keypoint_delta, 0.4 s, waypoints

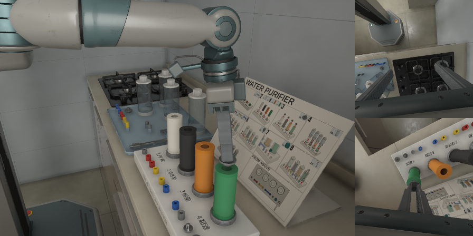R 104 309 512, 14 99 -2, 18 0 98, 14. L -471 80 1529, 0 100 0, -38 0 93, 128. Base. Camera 532, 0 40 91, 100 1 0

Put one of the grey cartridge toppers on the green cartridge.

R500519500502500514497500487 L500500500500500500500500500 B500500500
